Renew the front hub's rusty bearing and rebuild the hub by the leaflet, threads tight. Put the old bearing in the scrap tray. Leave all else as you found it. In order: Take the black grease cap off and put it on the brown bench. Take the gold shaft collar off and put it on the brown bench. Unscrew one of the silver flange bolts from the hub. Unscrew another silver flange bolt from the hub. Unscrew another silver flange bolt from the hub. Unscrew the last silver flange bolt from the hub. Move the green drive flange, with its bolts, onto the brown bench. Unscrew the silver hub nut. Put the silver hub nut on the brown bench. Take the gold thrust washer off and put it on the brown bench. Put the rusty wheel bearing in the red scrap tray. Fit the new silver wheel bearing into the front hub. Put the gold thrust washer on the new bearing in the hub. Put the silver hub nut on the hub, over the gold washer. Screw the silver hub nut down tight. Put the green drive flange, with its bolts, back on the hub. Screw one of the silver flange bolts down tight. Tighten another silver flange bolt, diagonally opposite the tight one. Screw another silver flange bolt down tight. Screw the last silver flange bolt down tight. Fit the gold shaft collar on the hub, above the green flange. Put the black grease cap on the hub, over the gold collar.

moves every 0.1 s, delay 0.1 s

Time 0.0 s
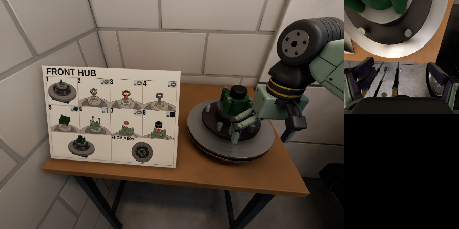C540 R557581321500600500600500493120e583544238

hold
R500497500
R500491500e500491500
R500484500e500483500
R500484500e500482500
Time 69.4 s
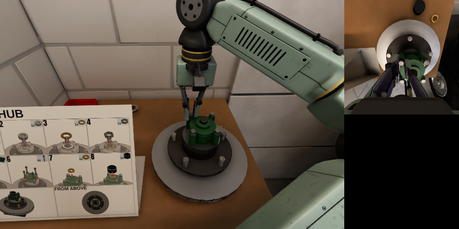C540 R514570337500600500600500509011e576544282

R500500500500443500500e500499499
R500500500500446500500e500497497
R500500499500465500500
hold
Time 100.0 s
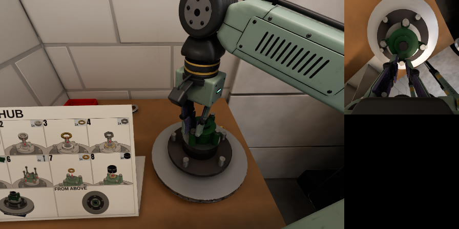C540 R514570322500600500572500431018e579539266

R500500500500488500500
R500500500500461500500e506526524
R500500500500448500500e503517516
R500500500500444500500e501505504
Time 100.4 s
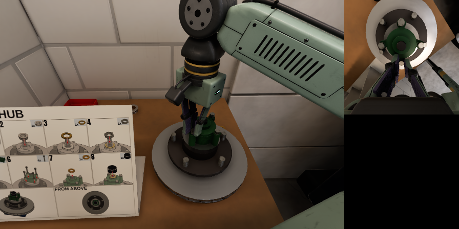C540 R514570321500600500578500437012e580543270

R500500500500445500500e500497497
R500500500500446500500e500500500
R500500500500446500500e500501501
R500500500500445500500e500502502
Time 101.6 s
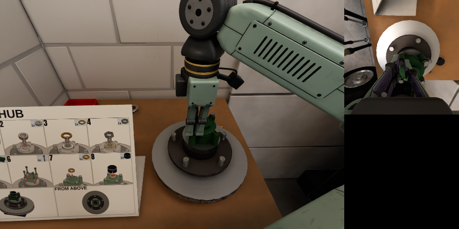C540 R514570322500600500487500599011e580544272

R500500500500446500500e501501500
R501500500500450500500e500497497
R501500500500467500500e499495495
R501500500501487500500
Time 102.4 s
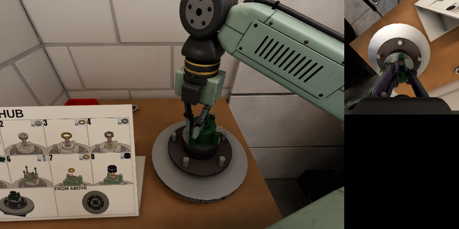C540 R514570322499600500415499552011e580544271

R500500500500554500500e496485487
R499500500500553500500e498495496
R500500500500553500500e499498499
R500499500500552500500e500500500
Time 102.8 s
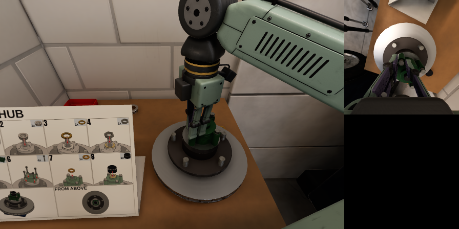C540 R514570322500600500467500595019e579538266

R500500500500552500500e501502501
R500500500500553500500e500501501
R500500500500552500500e501501501
R500500500500552500500e500498498
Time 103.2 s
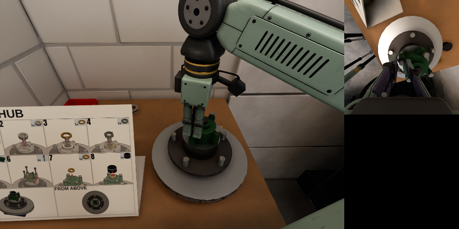C540 R514570322500600500542500591019e579538266

R500500500500553500500e500500499
R500500500500554500500e501503502
R500500500500552501500e501503502
R500500500500553500500e501501500
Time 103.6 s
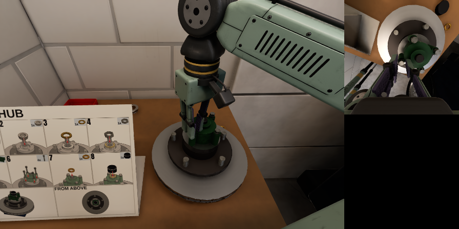C540 R514570322500600500593500537019e579538266

R500500500500553500500e500501501
R500500500500553500500e500500501
R500500500500552500500e501502501
R500500500500550500487e500498498
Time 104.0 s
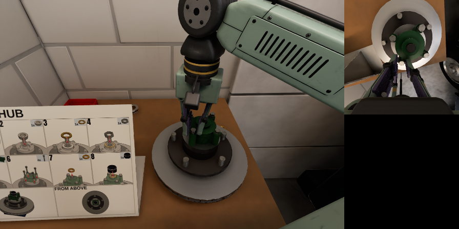C540 R514570322500600500592500461019e579539266

R500500500500537501500e499498498
R500500500500518500500
R500500500500488500500
R499500500500461500500
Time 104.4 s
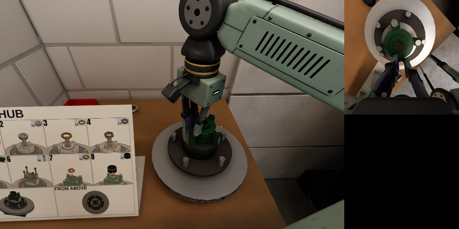C540 R514570322500600500560500420013e579538266

R499500500500448501500e504519517
R499500500500444501500e501505504
R499500500500445500500e500501501
R499500500500444500500e500501501
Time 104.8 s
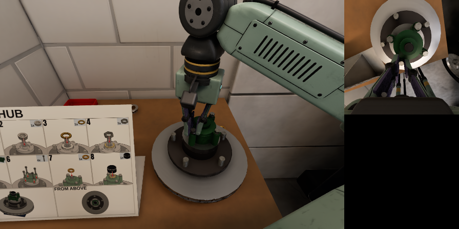C540 R514570322500600500596500472012e580544271

R500500500500444500500e500502502
R500500500500444500500e500501501
R500500500500445500500e500499500
R500500499500446500500e500500500
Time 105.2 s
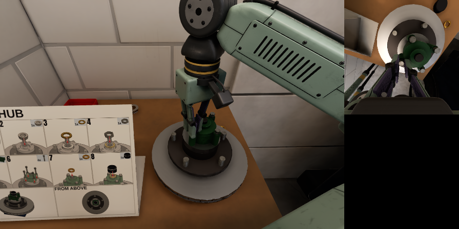C540 R514570322500600500587500550012e580545272

R500500499500446500500e500499499
R500500499500446500500e499497497
R500500499500445500500e500500500
R500500500500445500500e500501501
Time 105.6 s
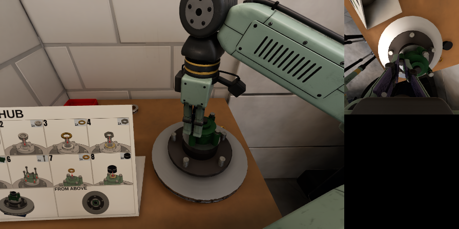C540 R514570322500600500527500596012e580544271

R500500500500446499500e500501502
R500500500500446499500e500500501
R501500500500446500500e500499499
R501500500500449500500e500501500
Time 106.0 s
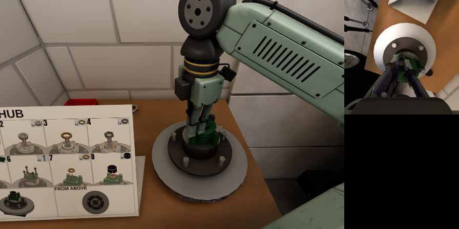C540 R514570322500600500450500586012e580545272

R501498500500467500500e499498499
R501497500500487500500e498493495
hold
R500499500
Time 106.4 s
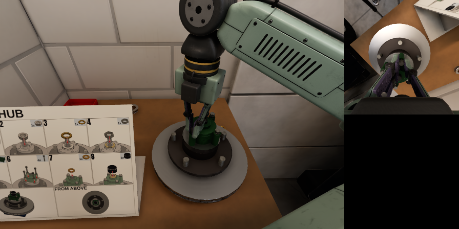C540 R514569322500600500415500553012e580544271

hold
hold
R500501500
R500503500500500500510
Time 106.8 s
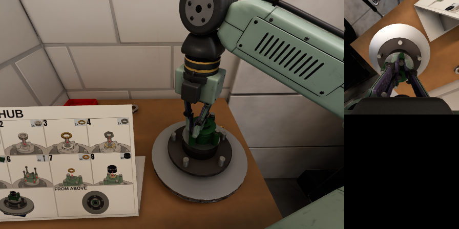C540 R514569322500600500415500553012e580543271

R500503500500500500507
hold
R500500500
R501498500
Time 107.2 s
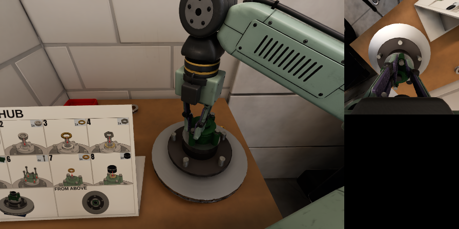C540 R514570322500600500415500553019e580544271

R503488500
R508480500500499500500e498493496
R523483501500497500500e503499488
R538494501500496500500e508502474
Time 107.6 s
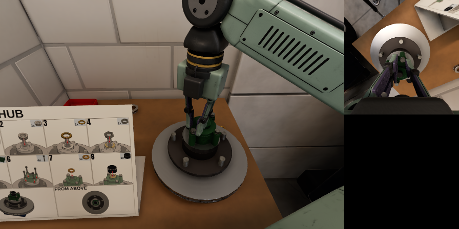C540 R515566322500600500415500552019e580542270

R536505501500497500500e509505473
R525511500500498499500e505501477
R510515500e501497482
R504517501e501498487
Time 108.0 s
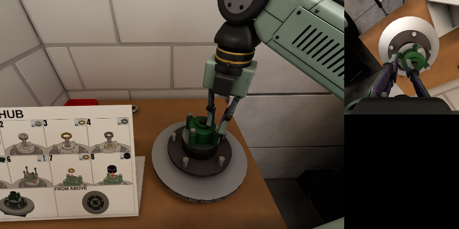C540 R528566322500600500412500548019e582544261

R501512500
hold
hold
R499499500500500500488
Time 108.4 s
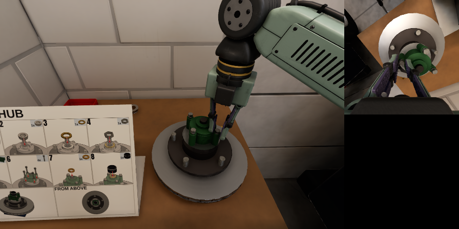C540 R530571322500600500412500548019e583543257

hold
hold
hold
hold
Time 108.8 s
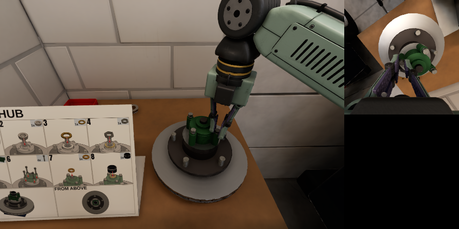C540 R529571322500600500412500548013e583543257

hold
R501500500500497500500
R501500500500480500500e502504502
R501500500500461500500e502504502
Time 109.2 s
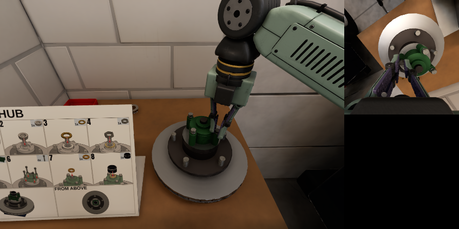C540 R529571322500600500412500547011e583544258

R501500500500451500500e501503502
R501500500500449500500e504513510
R501500500500449500500e503511509
R501500500500452500500e503512510
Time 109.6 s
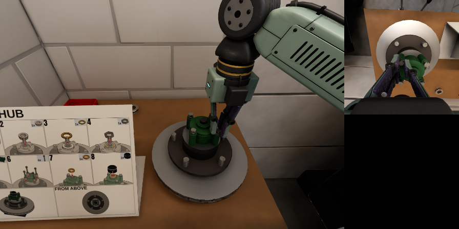C540 R529571322500600500401500486011e584547260

R501500500500470500500
hold
R501500501500498500500
hold
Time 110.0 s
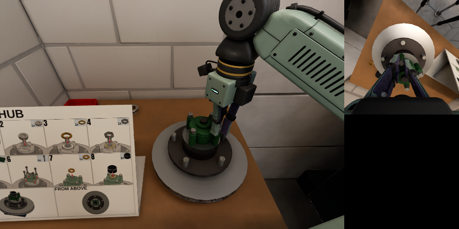C540 R529571322500600500418500443011e585550263

hold
R501500500500523500510e497486487
R501500500500545500508e492472476
R500500500500555500500e492475479
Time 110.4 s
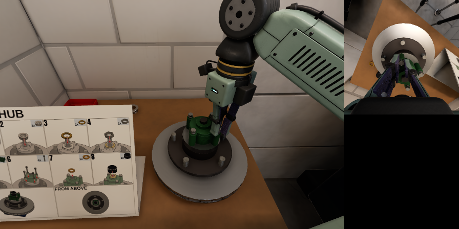C540 R529571322500600500412500452013e584549262

R500500500500555500500e496488490
R500500501500556500500e499496496
R500500500500555500500e500500500
R500500500500555500500e500501500
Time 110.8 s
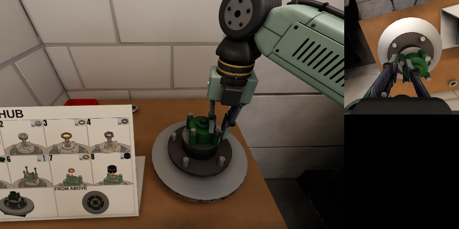C540 R529571322500600500405500530019e582542256

R500500500500556500500e500499499
R500500500500555500500e500501501
R500500500500554500500e500500500
R500500500500555500500e500501501
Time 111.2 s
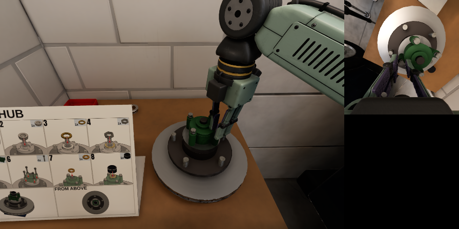C540 R529571322500600500455500589019e582542256

R500500500500554500487e500500501
R500500500500539500500e501502502
R500500500500519500500
R500500500500487500500e503509508
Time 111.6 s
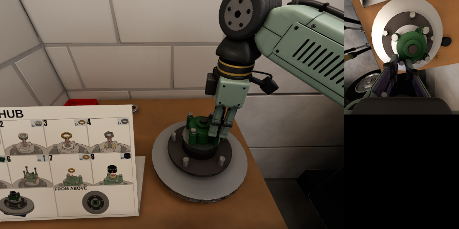C540 R529571322500600500525500597015e582542256

R500500500500458500500e503509508
R500500500500444500500e501503503
R500500499500443500500e500502502
R500500499500442500500e500502502
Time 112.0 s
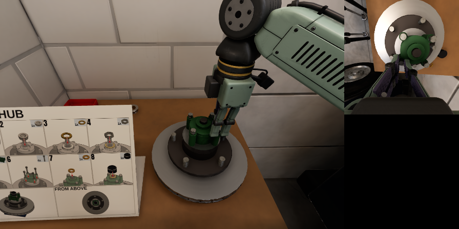C540 R529571322500600500481500598012e583544258

R500500500500442500500e500502502
R501500500500442499500e500500501
R501500500500441499500e500499499
R501500500500442500500e500500500
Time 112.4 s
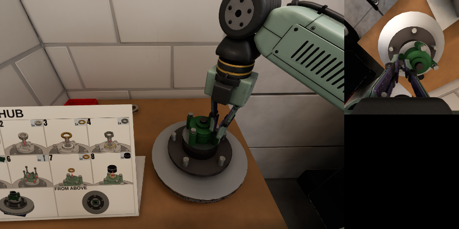C540 R529571322500600500414500551012e583545259

R501500500500443500500e502508507
R501500500500443500500e503512510
R501500500500447500500e503513511
R501500500500466500500
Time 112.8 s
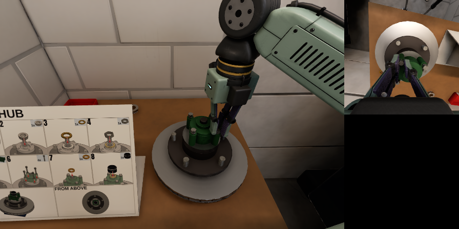C540 R529571322500600500405500470012e584547261

R501500501500487500500
hold
hold
R501500501500521500510e497485487
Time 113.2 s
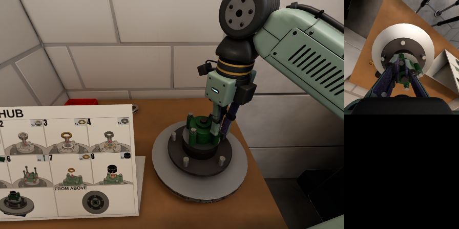C540 R529571322500600500418500443012e585550264

R501500501500542500507
R501500500500551500500
R500500500501552500500e495486487
R500499500501552500500e498494494
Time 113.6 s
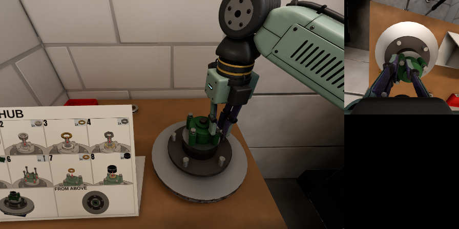C540 R529571322500600500401500486019e583543257

R500500500500551500500e499498499
R500500500500551500500e499498499
R500500500500550500500e500502502
R500500500500551500500e501503503
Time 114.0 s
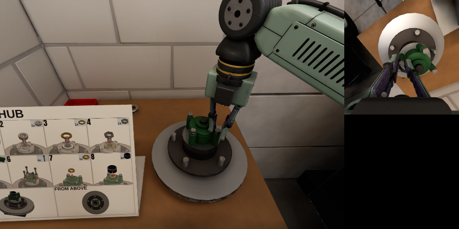C540 R529571322500600500418500558019e582541256

R500500500500552500500e501502502
R500500500500552500500e500499500
R500500500500552500500e499498499
R500500500500551500500e499499499
